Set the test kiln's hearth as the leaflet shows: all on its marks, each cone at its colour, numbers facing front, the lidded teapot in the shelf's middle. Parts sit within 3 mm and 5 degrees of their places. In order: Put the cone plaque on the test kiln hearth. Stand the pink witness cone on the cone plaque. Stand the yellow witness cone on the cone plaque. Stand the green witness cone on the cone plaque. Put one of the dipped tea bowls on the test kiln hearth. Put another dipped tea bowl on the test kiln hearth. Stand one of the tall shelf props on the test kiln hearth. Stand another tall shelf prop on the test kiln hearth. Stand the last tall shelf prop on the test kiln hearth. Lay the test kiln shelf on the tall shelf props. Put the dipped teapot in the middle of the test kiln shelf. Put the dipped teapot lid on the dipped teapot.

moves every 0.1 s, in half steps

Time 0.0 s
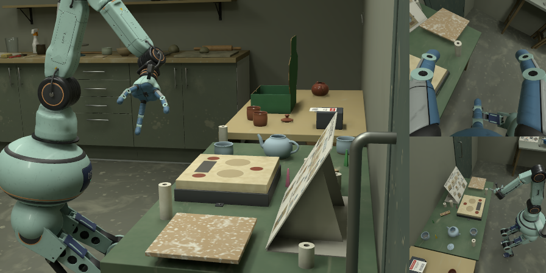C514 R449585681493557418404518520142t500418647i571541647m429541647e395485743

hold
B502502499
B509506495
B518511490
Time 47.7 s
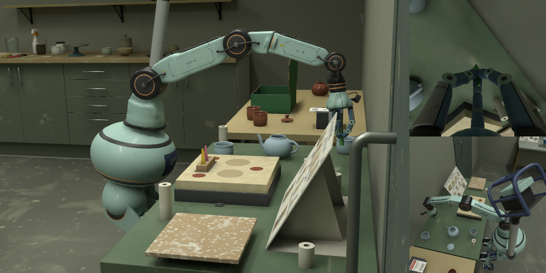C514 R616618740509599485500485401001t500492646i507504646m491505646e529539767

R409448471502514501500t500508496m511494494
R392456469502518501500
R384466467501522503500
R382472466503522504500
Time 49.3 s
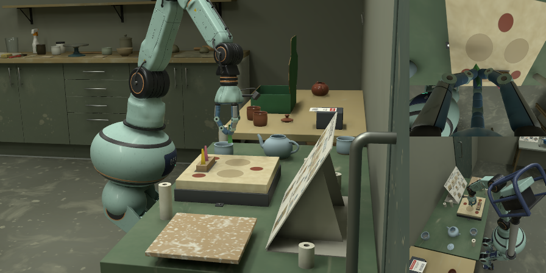C514 R515607709499599489438490422001t500492646i507504646m491505646e474488768

R414522475501514503500
R431524480499510502500
R454526485499506502500
R472524490501504503500
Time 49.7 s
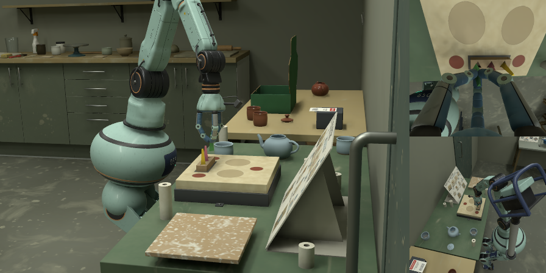C514 R502612705498599489433490426001t500492646i507504646m491505646e472488766

R483518493500504500500
R490512497500502500500
R496506500
R500502500
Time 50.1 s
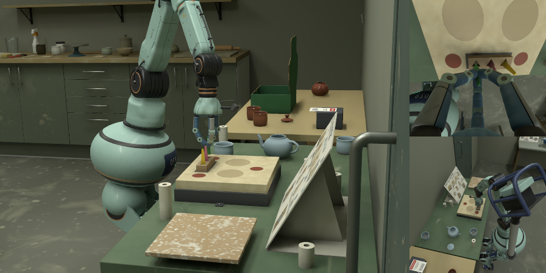C514 R500614705497599489432490427001t500492646i507504646m491505646e473488764

hold
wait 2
R503502499
R503502499499500502500
R503504499501500503500
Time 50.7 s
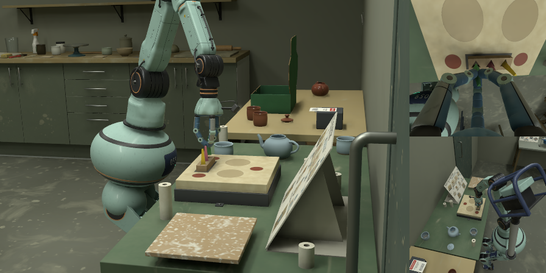C514 R500615704496599489432490427001t500492646i507504646m491505646e473489764

R504508497501502503500
R504510497
R503510499
R500512500502500501500
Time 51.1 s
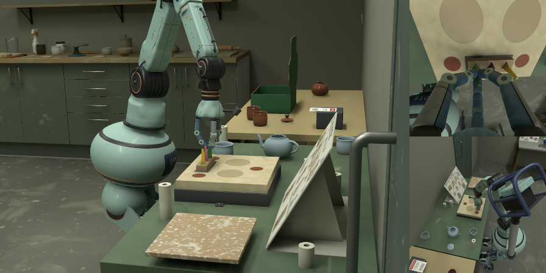C514 R501617704495599489432489428001t500492646i507504646m491505646e475490762

R500514500
R500512500
R500512500
R500510500
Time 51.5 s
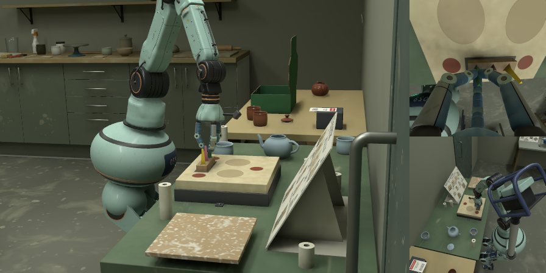C514 R501619704495599490432489428001t500492646i507504646m491505646e476491760

R500506500
hold
hold
Rt500504498i495497497m505496497
Rt500501500i499500500m501500500
